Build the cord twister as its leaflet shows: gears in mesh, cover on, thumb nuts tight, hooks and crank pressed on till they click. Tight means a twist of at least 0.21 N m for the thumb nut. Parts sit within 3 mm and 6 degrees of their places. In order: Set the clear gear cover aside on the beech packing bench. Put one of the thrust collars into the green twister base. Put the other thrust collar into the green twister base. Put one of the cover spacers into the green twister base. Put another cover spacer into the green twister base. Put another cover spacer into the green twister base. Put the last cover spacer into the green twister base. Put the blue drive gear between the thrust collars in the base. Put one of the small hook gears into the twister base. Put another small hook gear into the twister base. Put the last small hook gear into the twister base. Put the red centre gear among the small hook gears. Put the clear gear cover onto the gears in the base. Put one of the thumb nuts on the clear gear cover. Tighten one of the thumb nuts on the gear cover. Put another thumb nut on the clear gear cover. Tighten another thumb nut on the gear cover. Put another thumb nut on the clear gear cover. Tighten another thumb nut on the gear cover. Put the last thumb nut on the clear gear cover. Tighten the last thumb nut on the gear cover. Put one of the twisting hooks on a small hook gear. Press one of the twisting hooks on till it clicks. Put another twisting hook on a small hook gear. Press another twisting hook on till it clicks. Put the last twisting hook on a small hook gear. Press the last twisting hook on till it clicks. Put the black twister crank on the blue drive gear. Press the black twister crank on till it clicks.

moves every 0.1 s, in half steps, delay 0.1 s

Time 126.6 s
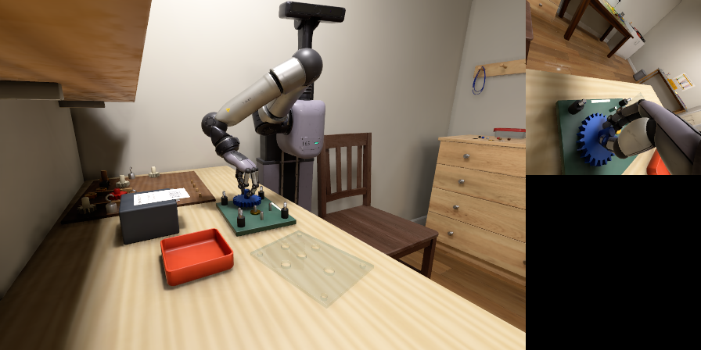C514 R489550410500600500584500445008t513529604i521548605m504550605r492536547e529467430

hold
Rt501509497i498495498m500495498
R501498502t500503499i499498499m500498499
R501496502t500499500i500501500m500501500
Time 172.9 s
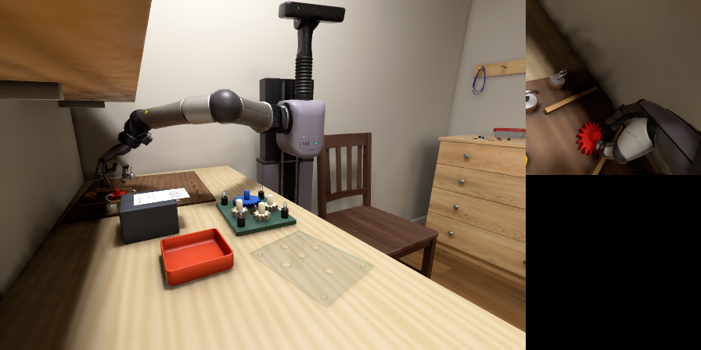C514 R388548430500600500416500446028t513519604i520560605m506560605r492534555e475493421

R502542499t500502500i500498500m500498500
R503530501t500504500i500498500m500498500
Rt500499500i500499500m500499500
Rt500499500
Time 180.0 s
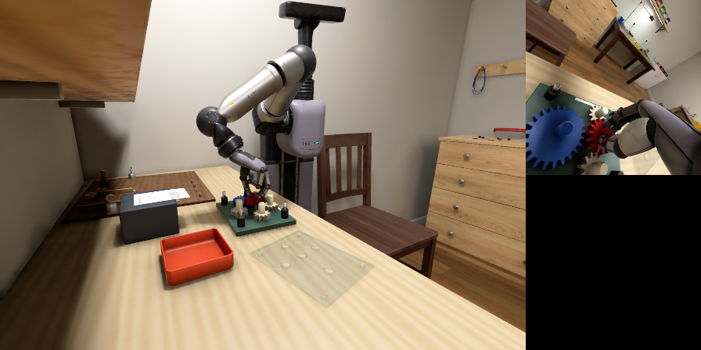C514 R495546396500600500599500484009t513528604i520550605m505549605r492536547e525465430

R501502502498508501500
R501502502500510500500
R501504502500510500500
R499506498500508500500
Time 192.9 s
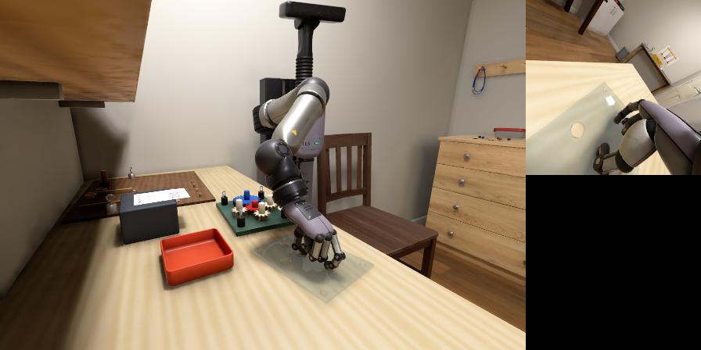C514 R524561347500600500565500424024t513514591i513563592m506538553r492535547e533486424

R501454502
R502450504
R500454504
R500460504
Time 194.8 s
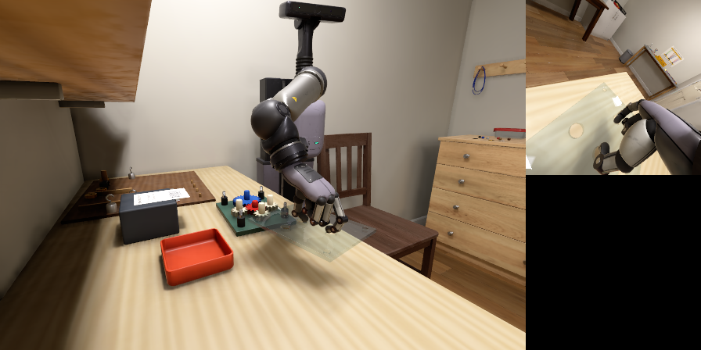C514 R523544348501600508569505427024t513514592i513563592m506538553r492536546e531479425

R488488525504466500500
R488494527502464499500
R488496527500464500500
R488496527500464500500
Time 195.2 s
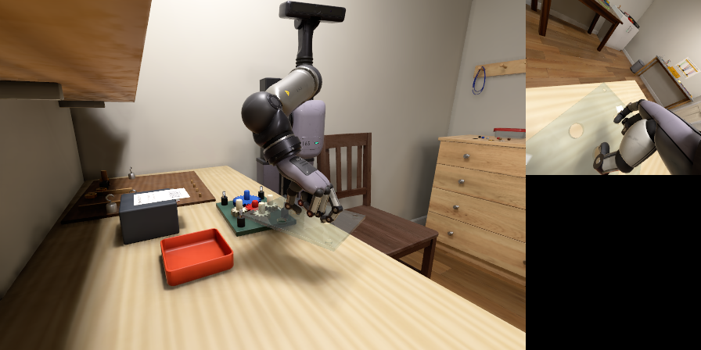C514 R521542351500599511580507441024t513514592i513563592m506538553r492536546e528478424

R488496527500464500500
R488496527500462500500
R488496527500462500500
R488496527500464500500
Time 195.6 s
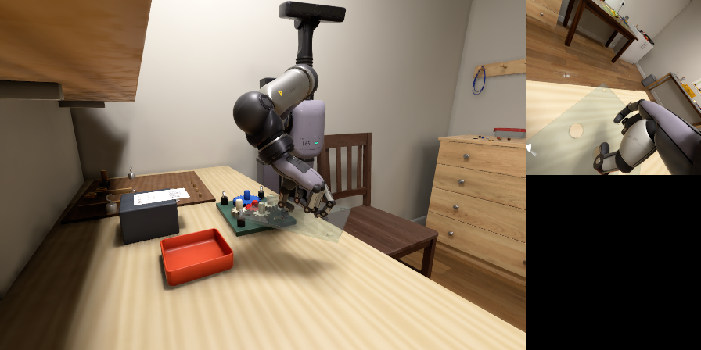C514 R519542355498599511591506458024t513514592i513563592m506538553r492536546e525478423

R488498527500464500500
R488498527500464500500
R488496527500464500500
R488496529501464502500
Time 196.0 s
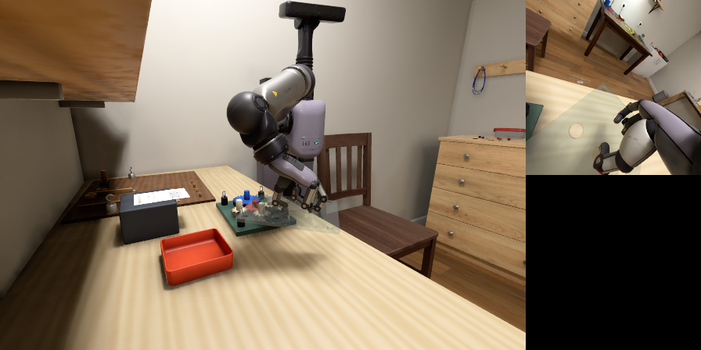C514 R516542359496599510597506478024t513514592i513563592m506538553r492536546e523478422

R488496529501464502500
R488498529500462500500
R488498527500462500500
R488498527500464500500
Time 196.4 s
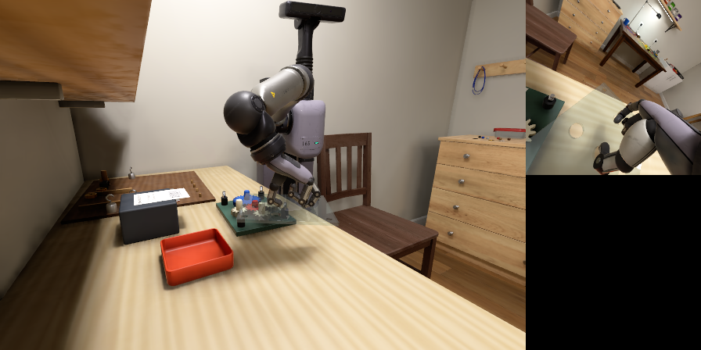C514 R514542363494599509600507499024t513514592i513563592m506538553r492536546e522478422

R488496527500464500500
R488496527500464500500
R488496527500462500500
R488496527500464500500
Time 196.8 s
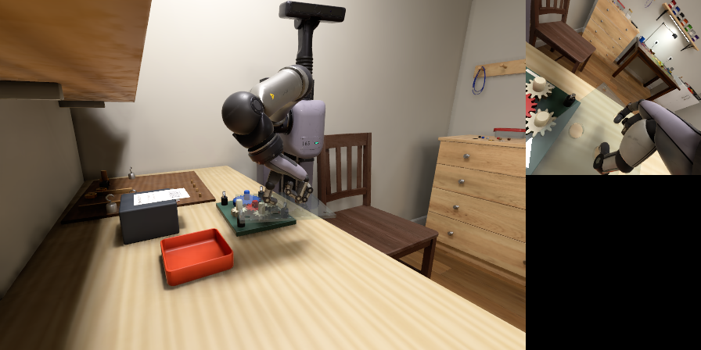C514 R512542367492599507598506520024t513514592i513563592m506538553r492536546e522479422

R488498527500464500500
R488498527501464502500
R488496527501462502500
R488496527500464500500
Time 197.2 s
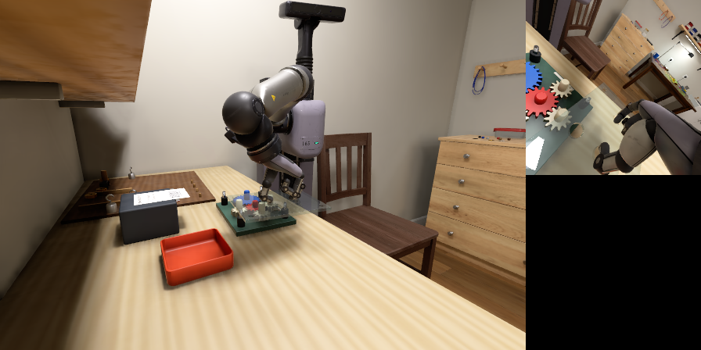C514 R509542372491599506592506540024t513514592i513563592m506538553r492536546e522479422

R488496527500464500500
R486498528500464500500
R486498528500464500500e504488507
R488496527500462500500e505484509
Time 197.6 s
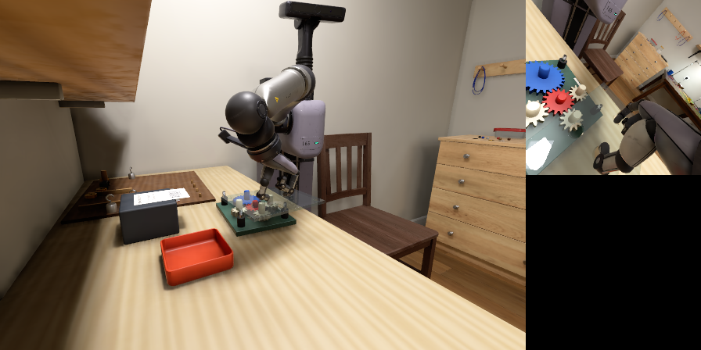C514 R507542376490599504581506558024t513514592i513563592m506538553r492536546e524479422

R488496529500462500500
R488496529501464502500
R488498529500464500500
R488496527500464500500
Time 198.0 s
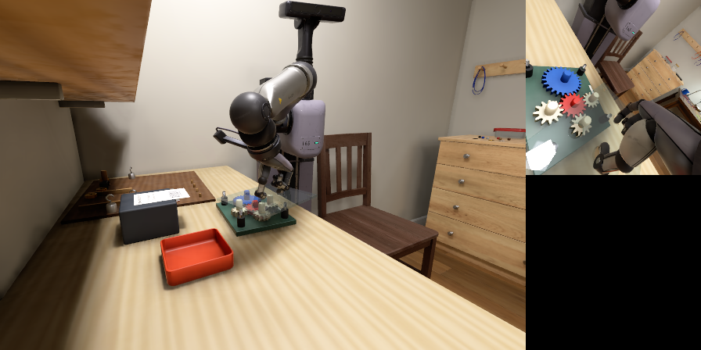C514 R505542380489599501567506574024t513514592i513563592m506538553r492536546e525476424

R486496528500464500500
R488496527498462501500
R486498528499464503500
R488496527501464502500
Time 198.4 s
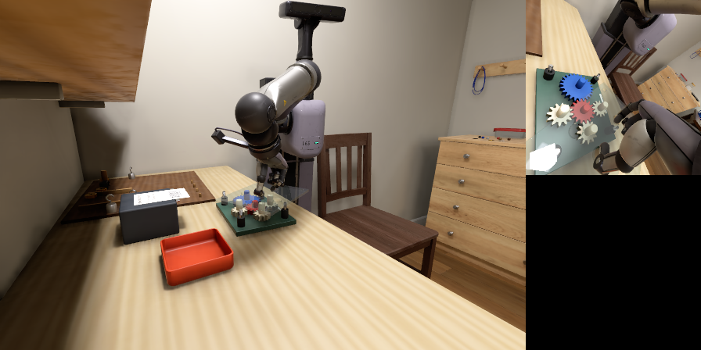C514 R502542384490599499551506586024t513514592i513563592m506538553r492536546e528475425

R488496527500464500500
R488496527500462500500
R488496527500462500500
R488498527500464500500
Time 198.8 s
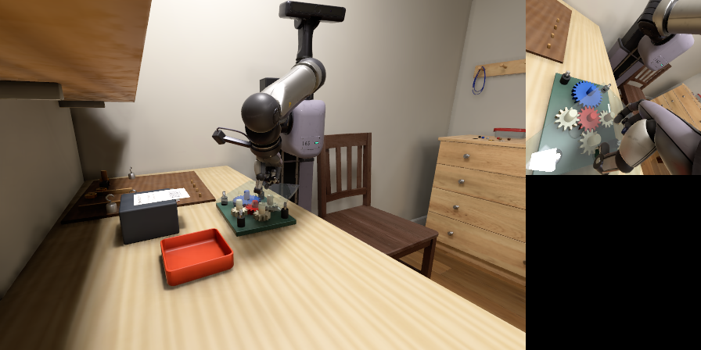C514 R500542388490599497532506595024t513514592i513563592m506538553r492536546e532473428

R488498527500464500500t500516493i503485494
R486496528500464500500
R486496528501464502500
R486496528501464502500
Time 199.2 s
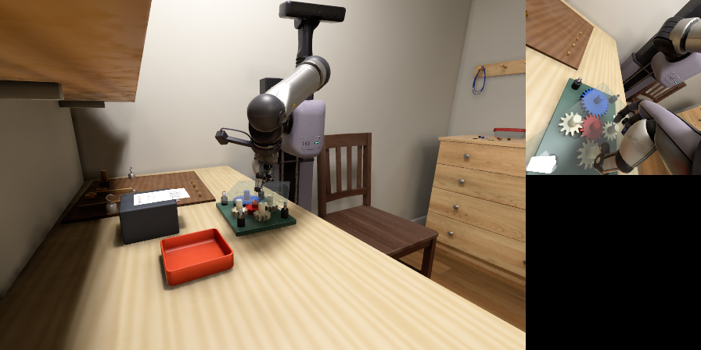C514 R498542392491599495511506599023t513515592i514564592m506538553r492536546e535471431

R488496527501464502500
R488496527498464501500
R488498527500462500500
R486498528500462500500e510474527
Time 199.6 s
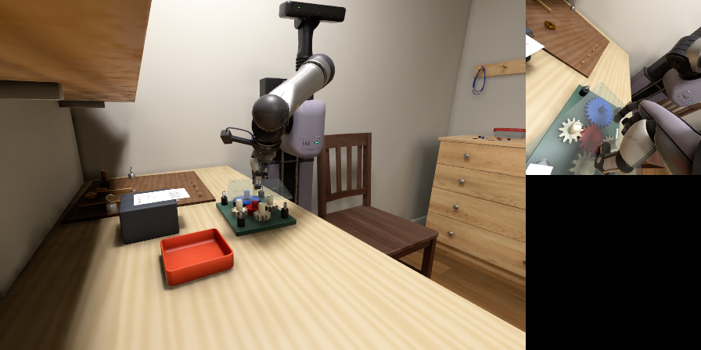C514 R495542396492599493491506599023t512516591i515564592m506538553r492536546e539470434

R488498527500464500500e499466528
R487498526500468500500e492460527
R490500524500470500500e490464524
R492508518500476500500e492476515
